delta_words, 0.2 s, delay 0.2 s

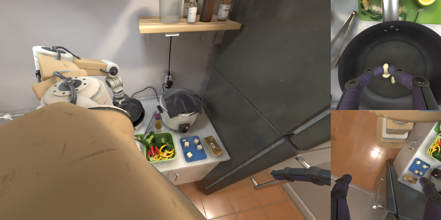R 252 230 -7, 0 100 0, -58 0 81, 126, tips 0 -74 146, 0 74 147. L -267 567 512, 1 100 -1, -97 1 -26, 6, tips 0 11 146, 0 -11 146. Base. Head 54 47. Camera 703, 0 73 68, 100 0 0

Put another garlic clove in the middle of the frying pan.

R right 0i500500500 L left 26 down 46 away 26 ccw 2 tipleft 1 close 6t500495498i500507498 B500500500 E500500
